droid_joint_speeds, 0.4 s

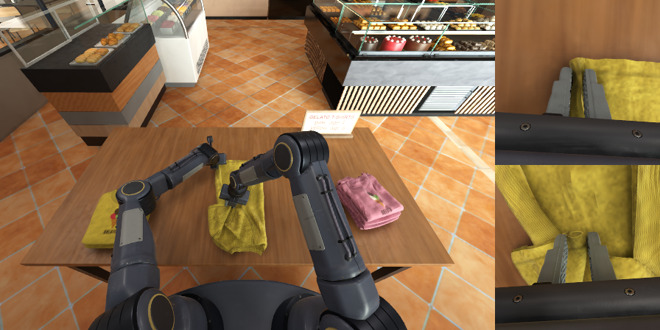R joints -26 70 -4 85 -8 22 40, 499 77 820, 10 25 -96, -14 -95 -27, 21. L joints 24 92 63 54 -110 49 42, 743 150 817, 52 -7 -85, 0 -100 8, 12. Torso joints 581. Base. Head 0 49. Camera 52 1 1593, 66 0 -75, 0 -100 0

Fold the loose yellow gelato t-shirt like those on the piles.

[0.60, -0.05, 0.48, 0.18, 0.00, -0.28, -0.42, 0.95, -0.03, 0.00, -0.01, 0.00, -0.02, 0.01, 0.04, 0.99, 0.000, 0.000, 0.000, 0.000, 0.00, 0.00]
